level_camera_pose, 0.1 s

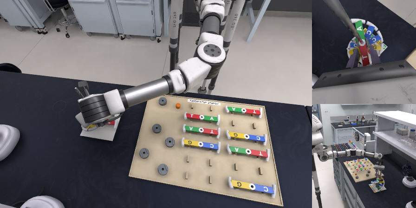R -262 530 304, -39 82 42, 73 0 68, 32. Base. Camera 668, -5 84 53, 100 6 0
R435632326461582542573500568032 B500500500

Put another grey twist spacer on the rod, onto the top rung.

R437628323
